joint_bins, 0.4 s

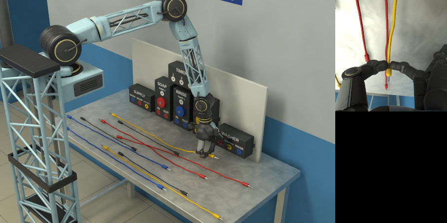R joints 15 76 -15 95 49 10 -73, 613 -323 71, 1 -14 -99, 99 11 -1, 1, tips 0 -19 158, 30 114 166, 0 6 161, -30 113 166. Torso joints 909. Camera -898 -1564 1382, 62 62 -48, 71 -71 0

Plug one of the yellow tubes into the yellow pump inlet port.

140 114 151 146 81 107 74 0 128 128 128 128 130 126 128 128 128 128 130 126 128
